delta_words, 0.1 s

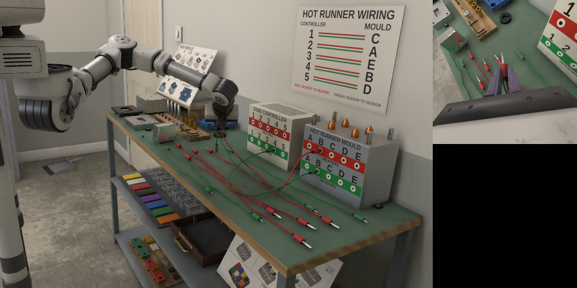R 22 374 1297, -5 70 71, 100 0 7, 14. Base. Camera 505, 1 32 95, 100 -3 0

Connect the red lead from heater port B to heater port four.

R left 2 up 9 near 22 cw 10 close 13 B500500500
